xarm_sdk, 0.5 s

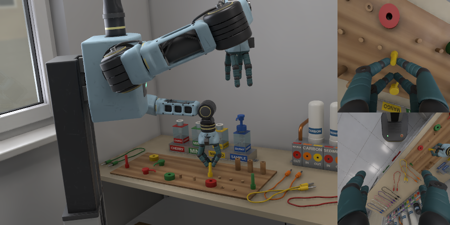R 411 -17 1257, 0 0 -100, 0 100 0, 112, tips 19 -66 131, 19 66 131, -19 66 131, -19 -66 131. L 361 325 865, 0 0 -100, -96 27 0, 10, tips 19 12 131, 19 -14 132, -19 -7 132, -19 7 132. Base. Camera 112 -1282 1482, 6 97 -24, 99 -8 -8
right.set_servo_cartesian([411.2, -17.4, 1256.5, -179.9, -0.1, 180.0])
right.set_gripper_position(850)
right.move_thumb(18.6, -65.8, 131.2)
right.move_index(18.6, 65.7, 131.2)
right.move_middle(-18.6, 65.7, 131.2)
right.move_ring(-18.6, -65.7, 131.2)
left.set_servo_cartesian([361.4, 324.8, 865.3, -180.0, 0.0, -105.9])
left.set_gripper_position(77)
left.move_thumb(18.5, 12.4, 130.9)
left.move_index(18.6, -13.9, 131.7)
left.move_middle(-18.6, -6.9, 131.6)
left.move_ring(-18.6, 6.9, 131.6)
base.move(0.0, 0.0, 0.0)

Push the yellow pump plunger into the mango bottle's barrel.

right.set_servo_cartesian([411.2, -17.5, 1256.5, -179.9, -0.2, 180.0])
left.set_servo_cartesian([361.3, 324.7, 865.4, -180.0, 0.0, -105.9])
left.set_gripper_position(0)
left.move_thumb(18.5, 2.2, 126.8)
left.move_index(18.6, 1.4, 125.0)
left.move_middle(-18.6, 4.2, 124.6)
left.move_ring(-18.6, -4.2, 124.6)
base.move(-0.1, 0.1, 0.0)
